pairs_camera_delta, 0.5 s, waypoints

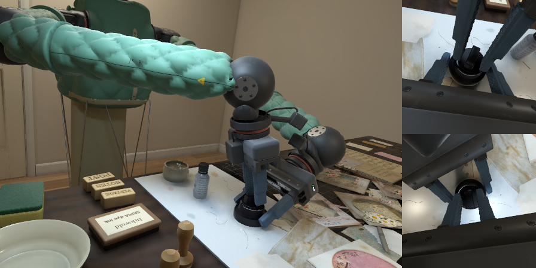R 103 112 516, 13 94 33, 29 28 -91, 27. L 99 145 526, -78 57 -27, -50 -29 82, 65. Camera 285, 12 -96 -26

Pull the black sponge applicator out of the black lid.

R: position x=+0 y=+0 z=-1 rotation rx=+0.4 ry=+0.1 rz=+0.1 grip=-27 | L: position x=+0 y=-1 z=-1 rotation rx=+0.2 ry=-0.4 rz=-0.4 grip=-10
